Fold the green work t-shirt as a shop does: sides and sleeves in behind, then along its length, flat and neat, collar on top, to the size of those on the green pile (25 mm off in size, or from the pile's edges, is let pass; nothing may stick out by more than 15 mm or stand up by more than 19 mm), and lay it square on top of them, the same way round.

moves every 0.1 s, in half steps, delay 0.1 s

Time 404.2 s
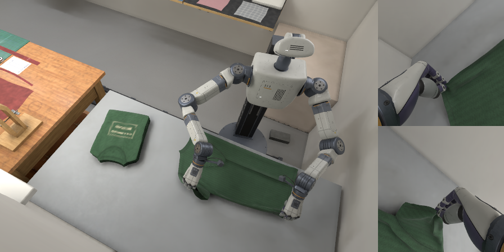C557 R519795352494599488458487410000t515545622i522550625m503549626r487547622l472549609e508762460 L635810320494599488542513590000t517460624i521447626m503454625r487453622l472451609e710779402

R523476551494500502500 L507490518494502502500
R523478551494500502500 L508490516494500502500
R523484551496498502500 L509492518494500504500
R523486551496498502500 L509494518494500504500
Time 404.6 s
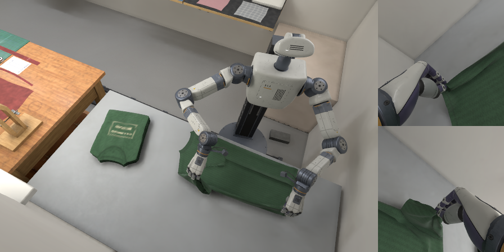C557 R524790362492598483458482411000t515545622i522550625m503549626r487547622l472549609e504761469 L636808323493598484542518589000t517460624i521447626m503453625r487453622l472451609e715780404

R521488547496500502500 L508496516494500502500
R521492545496500502500 L506496514494500502500
R519494541496500502500 L506498514496500502500
R517496536496500500500 L504498512496500502500
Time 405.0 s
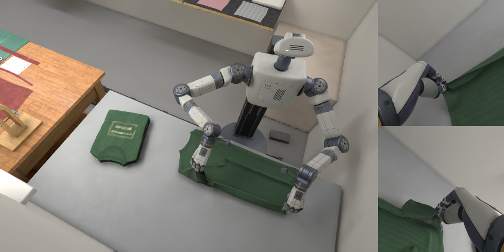C557 R529788372490598480459478411000t515545622i522550625m503549626r487547622l472549609e501761475 L638807326491597480541523588000t517460624i521447626m503453625r487453622l472451609e719782406

R509498522 L504500508
R504500508500500500500
hold
hold
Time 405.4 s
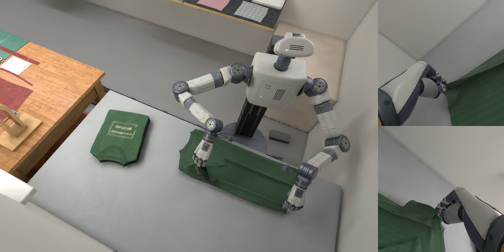C557 R530787376490597479459476412000t515545622i522550625m503549626r487547622l472549609e500761477 L638807328490597478541524588000t517460624i521447626m503453625r487453622l472451609e720782407

hold
hold
hold
R500502500e498492502
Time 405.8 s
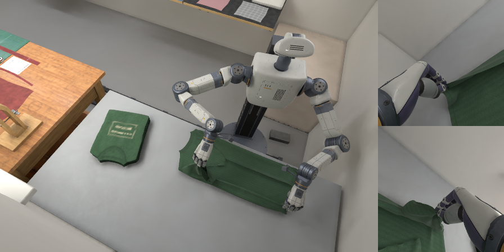C557 R530787376490597479459477412000t515545622i522550625m503549626r487547622l472549609e500761477 L638807328490597478541524588000t517460624i521447626m503453625r487453622l472451609e720782407

Re498490502
Re498490502 L500502500e502490500
R500502500e500490502 Le502486502
Re500486504 Le502484504
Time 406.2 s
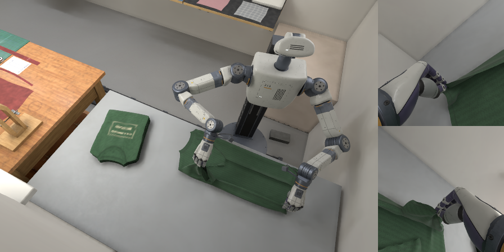C557 R530787376490597479459477412000t515545622i522550625m503549626r487547622l472549609e500758477 L638807328490597478541524588000t517460624i521447626m503453625r487453622l472451609e720781407

Re500482504 Le500484508
Re500478506 L500502500e498482508
Re502474506 Le498478508
Re502472506 Le498476510
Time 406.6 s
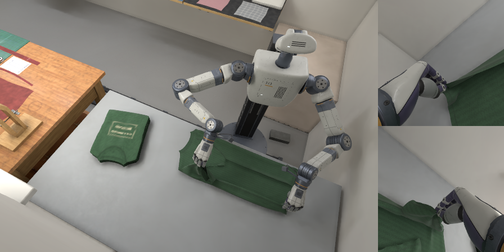C557 R530787376490597479459477412000t515545622i522550625m503549626r487547622l472549609e500754478 L638807327490597478541524588000t517460624i521447627m503453625r487453622l472451609e720777408

Re502470504 Le498474510
Re502472504 Le496474510
Re502472504 Le496474510
Re502470504 Le496472510
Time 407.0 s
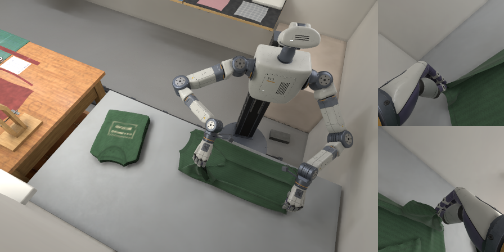C557 R530787376490597479459477412000t515545622i522550625m503549626r487547622l472549609e501748479 L638807328490597478541524588000t517460624i521447626m503453625r487453622l472451609e719771410

Re502470504 Le494472508
Re504472504 Le494472508
Re504472502 Le494474508
R500500500e504476502 Le494476508
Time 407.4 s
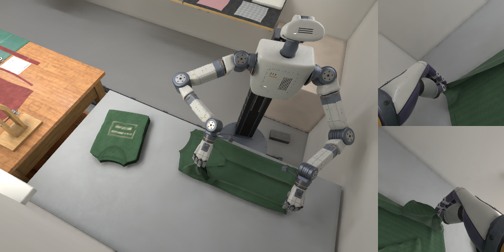C557 R530787376490597479459477412000t515545622i522550625m503549626r487547622l472549609e502742479 L638807327490597478541524588000t517460624i521447626m503453625r487453622l472451609e718765412

Re504480502 L500500500e494480506
R500498500e502484502 L500498500e496482506
Re502486500 Le498488504
R500498500
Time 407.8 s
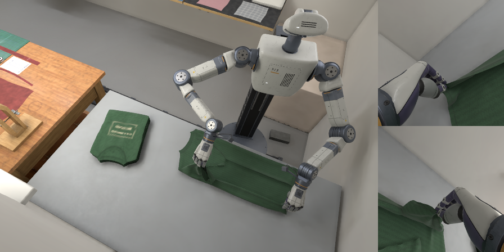C557 R530787376490597479459477412000t515545622i522550625m503549626r487547622l472549609e502739479 L638807328490597478541524588000t517460624i521447626m503453625r487453622l472451609e717762413

Re500494500 L500498500e498496502
hold
hold
hold
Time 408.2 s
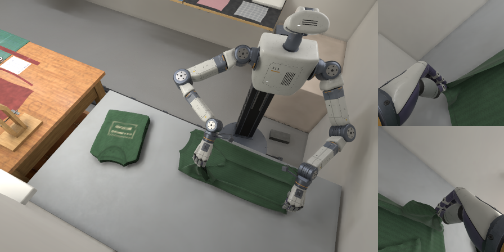C557 R530787376490597479459477412000t515545622i522550625m503549626r487547622l472549609e502738479 L638807328490597478541524588000t517460624i521447626m503453625r487453622l472451609e717761413

hold
hold
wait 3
R506498512496500500500 L502498504498500500500
R513496524 L502496508496500502500
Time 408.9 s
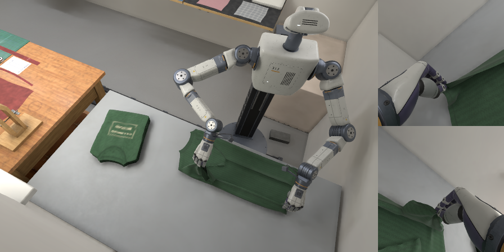C557 R531787376490597478459476412000t515545622i522550625m503549626r487547622l472549609e502738480 L638807328490597478541524588000t517460624i521447627m503453625r487453622l472451609e717761413

R517498534496502502500 L504496512496500502500
R517498536494502502500 L506498514496500502500
R517502536494500502500 L506502512496500502500
R517504538496500502500 L506502512496500502500
